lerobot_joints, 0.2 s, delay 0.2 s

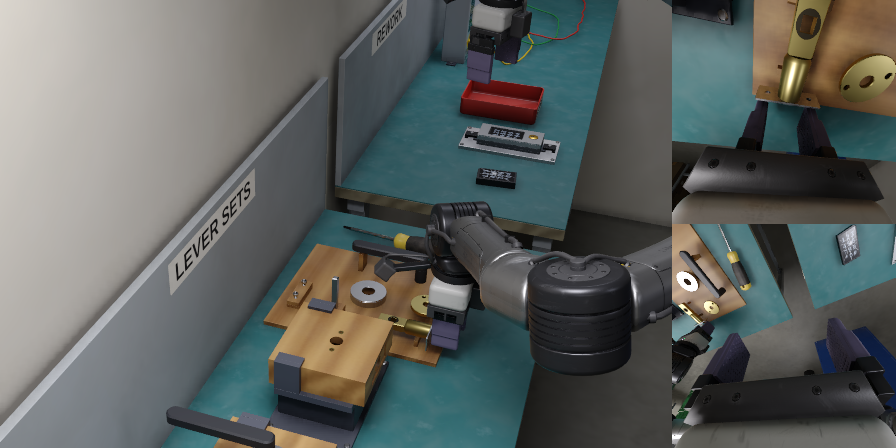R joints 114 8 -92 78 113 -96 71, 516 38 313, 0 0 -100, 0 -100 0, 94. L joints 107 74 -123 124 85 -74 63, 396 373 42, 0 0 -100, 24 -97 0, 38. Torso joints 248. Camera -11 1336 861, 45 -72 -53, -84 -55 3
{"right_j1.pos": 114.0, "right_j2.pos": 8.2, "right_j3.pos": -91.8, "right_j4.pos": 78.0, "right_j5.pos": 113.0, "right_j6.pos": -96.5, "right_j7.pos": 70.8, "right_grip.pos": 100, "left_j1.pos": 107.3, "left_j2.pos": 74.1, "left_j3.pos": -122.9, "left_j4.pos": 123.6, "left_j5.pos": 84.8, "left_j6.pos": -73.9, "left_j7.pos": 62.7, "left_grip.pos": 40, "t1.pos": 247.8}

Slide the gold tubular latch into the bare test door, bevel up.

{"right_j1.pos": 114.0, "right_j2.pos": 8.2, "right_j3.pos": -91.8, "right_j4.pos": 78.0, "right_j5.pos": 113.0, "right_j6.pos": -96.4, "right_j7.pos": 70.8, "right_grip.pos": 100, "left_j1.pos": 105.6, "left_j2.pos": 73.2, "left_j3.pos": -123.2, "left_j4.pos": 122.3, "left_j5.pos": 83.8, "left_j6.pos": -72.1, "left_j7.pos": 62.5, "left_grip.pos": 29, "t1.pos": 247.8}
